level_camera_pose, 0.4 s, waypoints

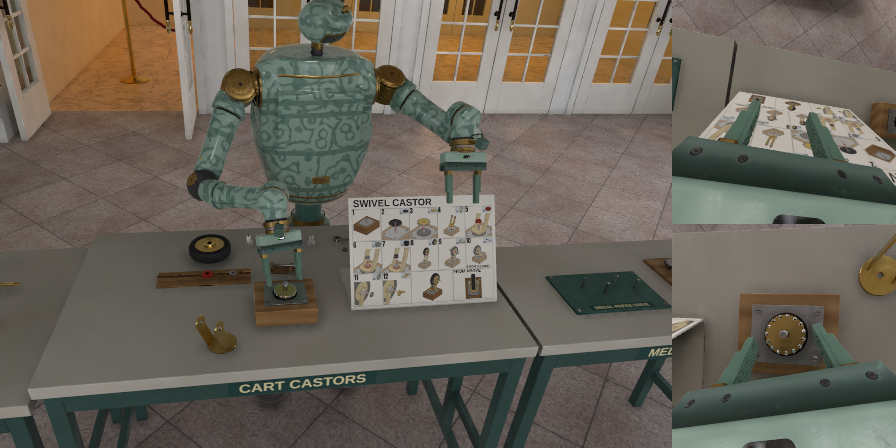R -89 805 1083, 18 88 -44, -92 -1 -40, 72. L 365 602 1189, 5 87 -50, -99 0 -11, 60. Base. Camera 902, 3 50 86, 100 -6 0
R478701521518588456408499460072 L591650547505587450401500489060 B500500500

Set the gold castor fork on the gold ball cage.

R468693516508589455402498478072
